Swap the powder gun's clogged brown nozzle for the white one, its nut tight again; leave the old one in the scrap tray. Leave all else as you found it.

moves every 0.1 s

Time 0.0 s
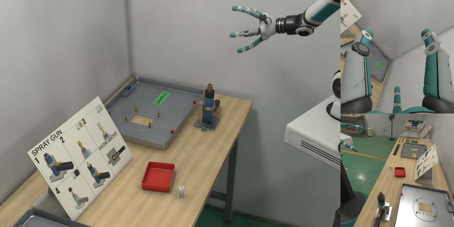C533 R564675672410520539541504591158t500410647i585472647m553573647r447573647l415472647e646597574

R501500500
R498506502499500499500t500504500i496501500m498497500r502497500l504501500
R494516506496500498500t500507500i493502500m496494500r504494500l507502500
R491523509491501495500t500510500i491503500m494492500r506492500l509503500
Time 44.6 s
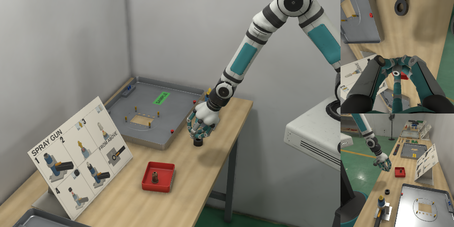C533 R520761620459590515501517401016t500486646i515495646m510514646r491514646l486495646e593617592

R514478550498510495500
R515479551498511495500
R515480552498511495500
R514481551497510494500
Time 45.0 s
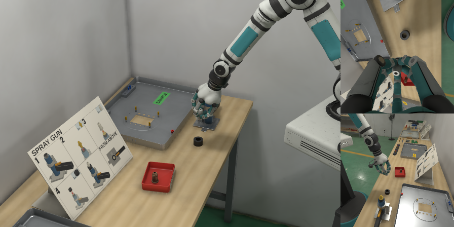C533 R525754640467593517488514402016t500486646i515495646m510514646r491514646l486495646e600614599

R514481550497510494500
R514483550498510495500
R514484550498510496500m488479485r512480485l519510487
R514486550497510495500
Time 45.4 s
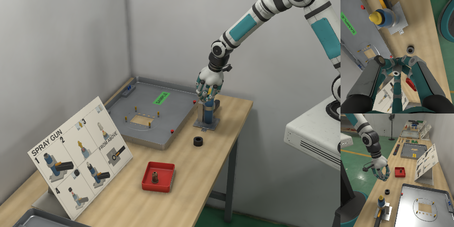C533 R532746665478596517473510404016t500486646i515495646m510514646r490514646l486495646e604615607

R514488550497509495500
R514492550497509497500
R514495547498508498500
R512498538499506499500
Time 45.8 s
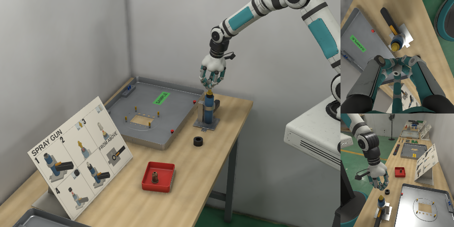C533 R537743686485598515461508408016t500486646i515495646m510514646r490514646l486495646e604620617

R509500527500505499500
R505501514
R502500504
hold
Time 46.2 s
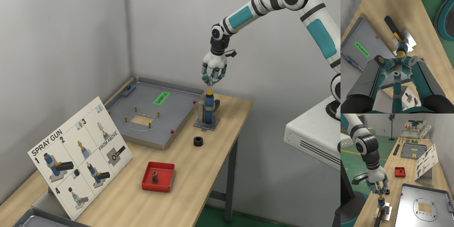C533 R539744691486598515458508409016t500486646i515495646m510514646r490514646l486495646e604623620

hold
R502505500499500502500
R502512501498500503500
R502513501
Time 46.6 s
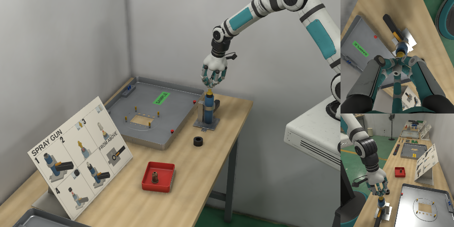C533 R539747692484598513458505409016t500486646i515495646m510514646r490514646l486495646e604624622

R502510500
R502509499
R502509500
R501509500
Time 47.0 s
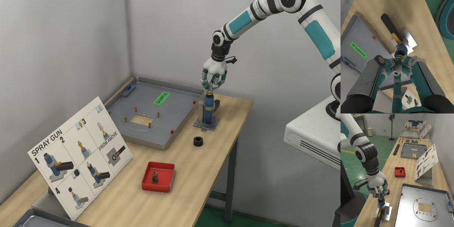C533 R539752692484598513458505409016t500486646i515495646m510514646r490514646l486495646e603626623

R501509500t500511493i483509488m491484489r510484489l514508491
Rt500504498i494503497m497494497r503494497l505503498
Rt500499500i501500500m501500500r500501500l499500500
hold
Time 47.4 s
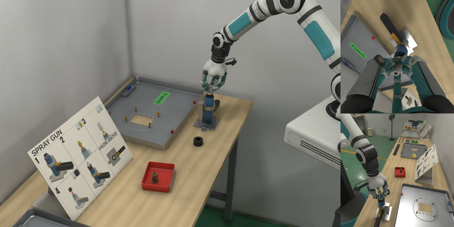C533 R539753692484598513458505409019t500484646i516494647m511515647r489515646l484495647e602627624

Rt500499500i501500500m501500500r500500499
Rm500501500r500500499l500500499
Rt500497500i503499500m501502500r498502500l498499500
Rt500493500i507498499m504505499r496505500l493498499
Rt500493501m504505500r495505501l492498500
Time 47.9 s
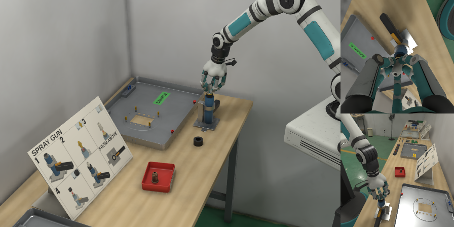C533 R539754692484598513458505409025t500481646i519493646m512517646r488517646l482494646e602628624

Ri504499500m503503500r497503500l495498500
Rm501500501r499501501
Rt500499500
hold
hold
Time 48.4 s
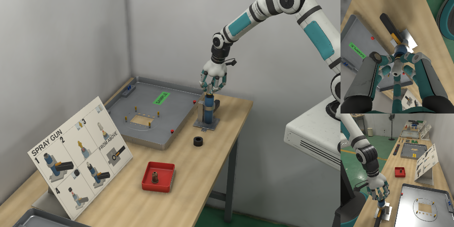C533 R539754692484598513458505409033t500476647i523492646m515520647r485520647l477492646e602628624

R501487500t500497500i503499500m501503499r499502499l497499500
R501476499t500493500i506498500m503506499r497505499l493498500
R500473494500498500500t500490500i509497500m505508500r495508500l491497500
R498477488500495499500t500489500i511497500m507509500r493509500l489497500
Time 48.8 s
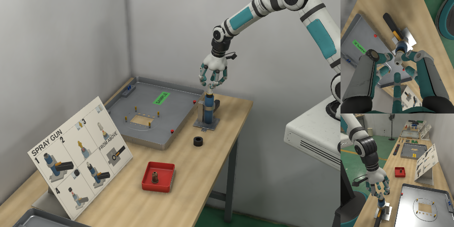C533 R539744690484598513460506408047t500468647i530490646m518526646r482526646l470490646e604624621

R494485480500490498500
R491494474500485497500m503504500r497504500
R491503473500483496500
R492509474500482496500
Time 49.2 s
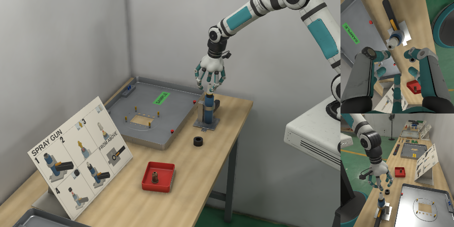C533 R534743679486599510482508402059t500462647i536489646m522530646r478531646l464488646e603621616

R493514476500481496500
R493517477500482496500
R494520479500482497500
R495522480499482497500
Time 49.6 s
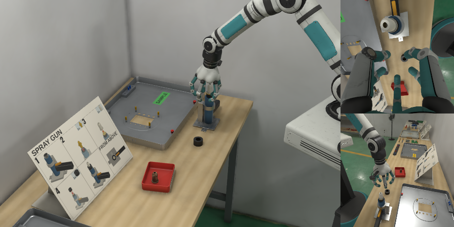C533 R531752669490599507511508401059t500462647i536489646m522530646r478531646l464488646e598623615

R495524481499482496500
R495524483500482496500
R495526484500481497500
R496527485499481497500
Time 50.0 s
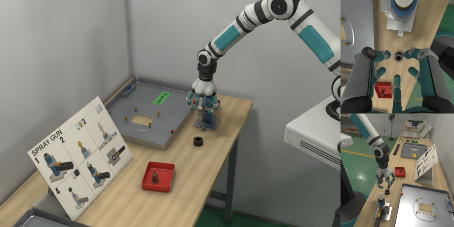C533 R528764661494600503539505408059t500462647i536489646m522531646r478531646l464488646e592629615

R496527485499482497500
R496528485499482497500
R496529486499482497500
R496530486499483498500
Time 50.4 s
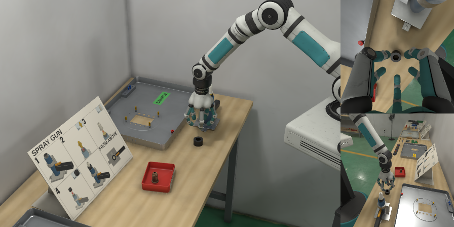C533 R526777655499600501563501423060t500462647i536489646m522531646r478531646l464488646e585638616

R497527487499488499500
R498522489500493499500
R499512494500497500500
hold
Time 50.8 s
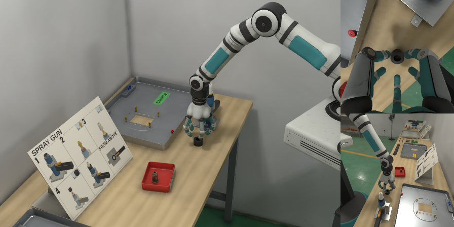C533 R525785651500600500571500429060t500462647i536489646m522531646r478531646l464488646e580644616

hold
hold
R502509500t500502500i499500500m499499500r501499500l501500500
R503519500t500501500
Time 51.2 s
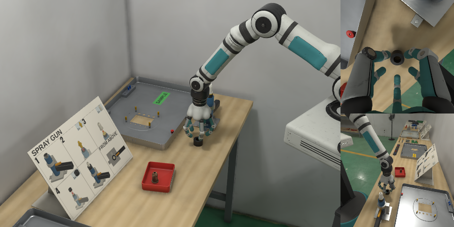C533 R525788651500600500570500429058t500463647i536489646m522530646r478530646l464488646e580645616

R503522500t500506498i493502498m496494498r504494498l507502498
R501519500t500501500i499500500m500499500r500499500l500500501
R501517499t500504501i497501501m499498501r502498501l502501501
R502514499t500506501i496501501m497497501r503497501l504501501
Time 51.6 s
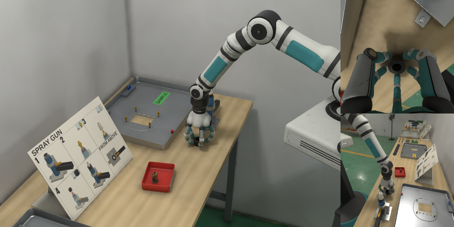C533 R525797651500600500570500429052t500466647i533489647m520528646r480528647l466489647e577652618

R502508500t500509500i492503500m495493500r505493500l509503500
Rt500506500i490503500m496494500r503496500l511503500
Rt500505500i495501500m497496500r503496500l505502500
Rt500500499i496501500m497496500r499500500
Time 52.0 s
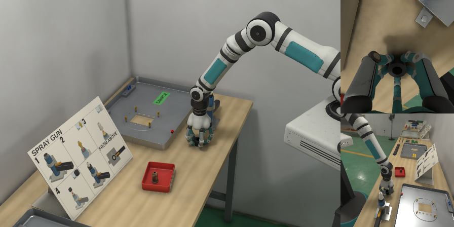C533 R525798651500600500570500429039t500473647i526492647m516522647r483524647l474492647e577654618

Rt500510495i488504494m492489494r508488494l513504493
Rt500518491i478507487m486481487r514479487l524508486
Rt500515493i482506489m488484489r513483489l521507488
Ri483506491r512484490l520507490
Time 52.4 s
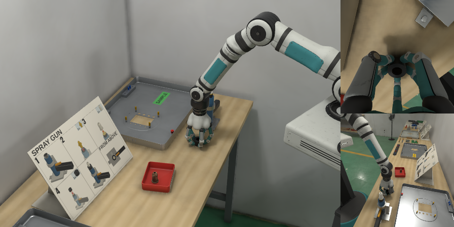C533 R525798651500600500570500429036t500475646i523492646m515521646r485522646l475492646e577654618

Rt500513494
Rr511483491
R501497500
R501486500
R502472501
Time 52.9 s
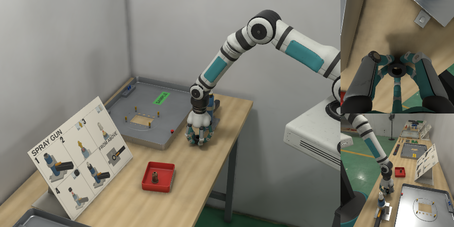C533 R525794651500600500570500429036t500475646i524493646m515521646r484522646l475492646e578652618

R504460504500501500500
R506453508500502500500
R508450512500503500500t500514494i483505491r512482490l521508489
R509450515500503500500t500516492i480506489m487482488r513480487l523508487
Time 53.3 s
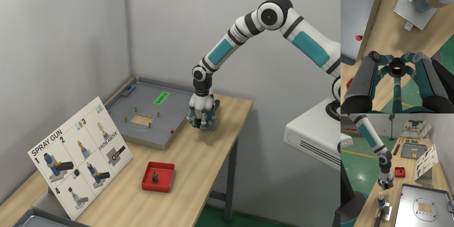C533 R527774655499600500568501427036t500475646i524492646m515521646r484522646l475492646e584638616

R509452518499504500500t500518491i478507487m485480486r514478486l525509485
R510453520499504499500t500518490i477507486m485479485r515477485l526510484
R511455524500505499500r515478485
R512457528500505500500i478507487m485480486
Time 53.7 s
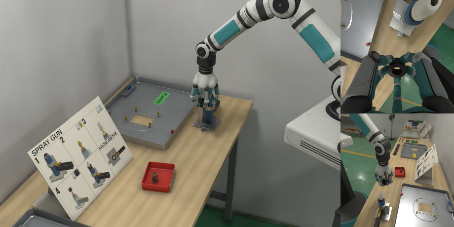C533 R531754665500600500563500422035t500475646i523492645m515520646r485522646l475492646e593628615

R512461532500506500500i477508486m484479485
R512466536500507500500t500513494i484505492m488485491r510482490l520507490
R513476541500507499500
R513486543500507499500
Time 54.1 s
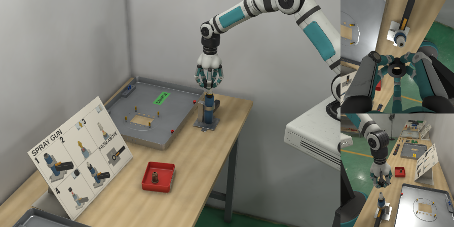C533 R536741682500600500554500416035t500475646i523492646m515521646r484522646l475491646e599626619

R511497536500506500500t500514493i482506490m488484489r512482489l521509488
R508503525500504500500t500513494i484505492m489485491r511483491l519508490
R505503512
R503500503
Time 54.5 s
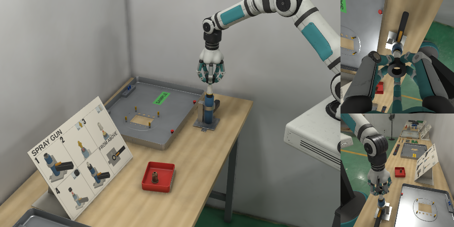C533 R539742692500600499550499413036t500475646i523492646m515521646r484522646l475492646e600630625

Ri485505492r510483490
R501499500m489486491
R501500500
R501507500
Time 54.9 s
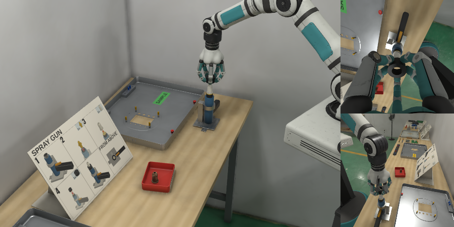C533 R539742692500600500550500413036t500475646i523493646m515521646r484522646l475491646e600630625

R501513500
R501516500
R501516500
R502516500
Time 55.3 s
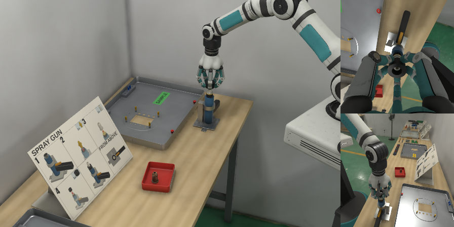C533 R539750692500600500550500413036t500475646i523493646m515521646r484522646l475491646e598634627

R502516499
R502514499
R501513500500502501500
R501509500500508501500
